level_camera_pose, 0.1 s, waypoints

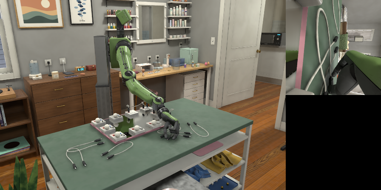R 131 565 1076, -26 60 -76, 94 -4 -35, 12, tips 12 28 124, 15 66 126, 7 43 74, -10 40 66. Base. Camera 1415, -1 29 96, 100 2 0
R533641519474560424594496465012t500500500i500500500m500500500r500500500 B500500500

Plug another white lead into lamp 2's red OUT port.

R533642519474559424593496465006t503504500i501494500r500500499 B500500499
